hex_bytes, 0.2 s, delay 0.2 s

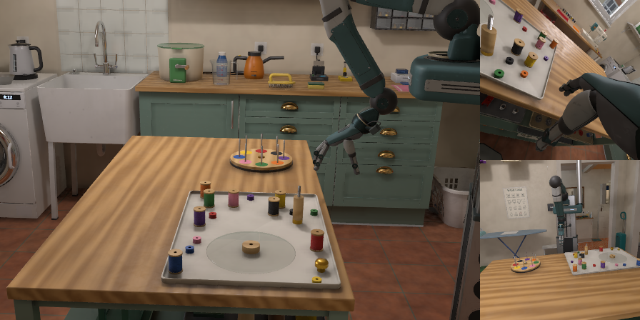R 293 513 1540, 0 100 -1, -94 0 33, 96, tips 15 -12 123, 24 105 124, 6 106 125. Base. Camera 1469, 1 31 95, 100 -2 0

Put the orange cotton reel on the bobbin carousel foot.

80080080080080080000080080080080080080080080080085F8038C7
